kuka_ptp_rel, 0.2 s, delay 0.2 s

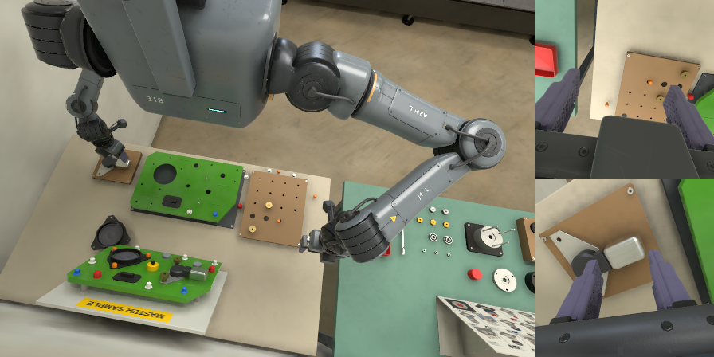R joints -62 13 25 113 -41 -51 46, 8 -410 99, -7 -5 -100, 27 96 -7, 51. L joints 23 80 -41 132 -82 -19 136, 280 369 320, 0 0 -100, 0 -100 0, 94. Torso joints 729. Base. Camera 451 206 1135, -40 -2 -92, -17 98 5

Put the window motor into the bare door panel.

R: PTP_REL {A1 -1.27, A2 2.85, A3 -2.12, A4 0.61, A5 2.56, A6 0.40, A7 -6.20}
